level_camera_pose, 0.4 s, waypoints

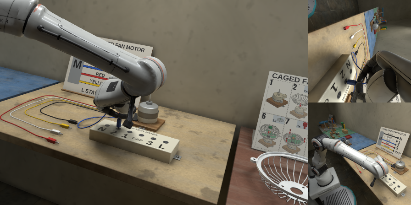R -65 361 864, 25 71 66, -93 0 36, 0, tips 25 56 154, 27 78 158, 9 62 99, -14 57 88, -30 57 80. Base. Camera 444, 4 33 94, 99 -13 0
R484590466525571566407500536000t500500500i500500500m500500500r500500500l500500500 B500500500

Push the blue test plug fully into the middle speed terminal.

R484595466525571566407500535000t502517490i504480487m500500494r500501495l500501496
